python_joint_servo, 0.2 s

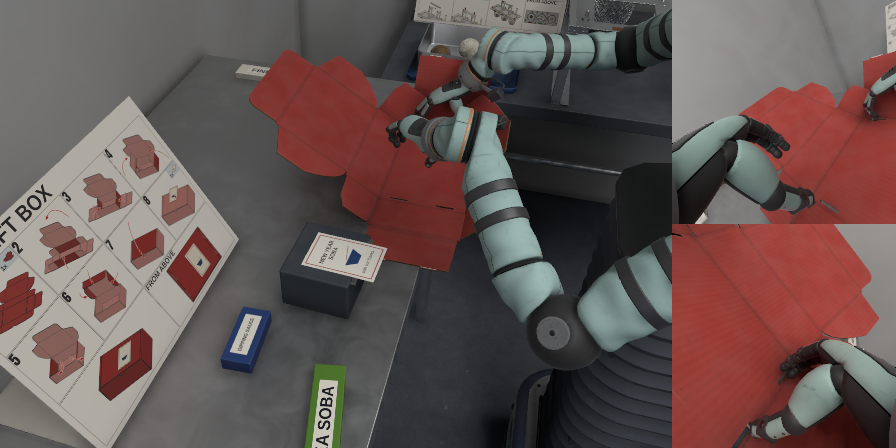R joints 22 49 -20 106 57 -77 49, 508 -296 818, 0 0 -100, 99 12 0, 62, tips 13 2 105, 18 77 106, 4 77 105. L joints 44 21 -33 106 52 -73 55, 517 -30 938, 10 -43 -90, -86 42 -30, 50, tips 13 -8 105, 17 -70 106, 3 -71 106. Torso joints 245. Base. Camera 384 845 1556, 22 -71 -67, -96 -29 -1
right.servo_j([0.391, 0.851, -0.348, 1.847, 0.997, -1.348, 0.858])
right.gripper.move(0.062)
right.move_thumb(0.013, 0.002, 0.105)
right.move_index(0.018, 0.077, 0.106)
right.move_middle(0.004, 0.077, 0.105)
left.servo_j([0.760, 0.374, -0.581, 1.858, 0.905, -1.283, 0.968])
left.gripper.move(0.050)
left.move_thumb(0.013, -0.008, 0.105)
left.move_index(0.017, -0.070, 0.106)
left.move_middle(0.003, -0.071, 0.106)
torso.move(0.245)
base.move(0.000, 0.000, 0.000)

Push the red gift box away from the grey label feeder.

right.servo_j([0.390, 0.851, -0.347, 1.846, 0.997, -1.346, 0.856])
left.servo_j([0.761, 0.373, -0.581, 1.857, 0.905, -1.283, 0.969])
left.move_thumb(0.013, -0.007, 0.105)
left.move_index(0.017, -0.071, 0.106)
base.move(0.000, -0.003, 0.000)
